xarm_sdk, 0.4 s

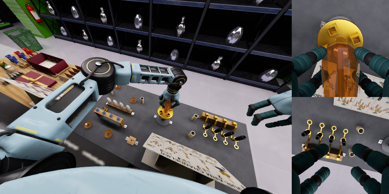R 339 -374 401, 0 0 -100, 0 100 0, 30, tips 19 -23 131, 19 23 131, -19 23 131, -19 -23 131. L 476 -73 223, 1 0 -100, 11 -99 0, 34, tips 19 25 130, 19 -25 131, -19 -25 131, -19 25 130. Base. Head 9 53. Camera 127 9 732, 60 9 -80, 15 -99 0
right.set_servo_cartesian([339.5, -374.1, 400.9, 179.9, 0.0, 180.0])
right.set_gripper_position(225)
right.move_thumb(18.6, -22.7, 131.3)
right.move_index(18.6, 23.0, 130.7)
right.move_middle(-18.6, 23.0, 130.7)
right.move_ring(-18.6, -23.1, 130.7)
left.set_servo_cartesian([475.7, -73.1, 222.6, 180.0, -0.3, 6.2])
left.set_gripper_position(262)
left.move_thumb(18.5, 25.2, 130.1)
left.move_index(18.6, -25.4, 130.7)
left.move_middle(-18.6, -24.9, 130.6)
left.move_ring(-18.6, 24.9, 130.3)
base.move(0.0, 0.0, 0.0)
head.move(8.8, 52.6)

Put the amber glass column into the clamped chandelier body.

right.set_servo_cartesian([339.9, -374.2, 400.6, 179.9, 0.0, 180.0])
right.set_gripper_position(224)
right.move_thumb(18.6, -22.8, 131.3)
right.move_index(18.6, 23.0, 130.6)
right.move_middle(-18.6, 23.0, 130.6)
right.move_ring(-18.6, -23.0, 130.6)
left.set_servo_cartesian([475.7, -73.4, 221.0, 179.8, -0.4, 6.2])
left.set_gripper_position(355)
left.move_thumb(18.7, 33.5, 130.4)
left.move_index(18.6, -34.1, 130.9)
left.move_middle(-18.6, -33.6, 130.7)
left.move_ring(-18.6, 33.2, 130.4)
base.move(0.1, -0.1, 0.0)
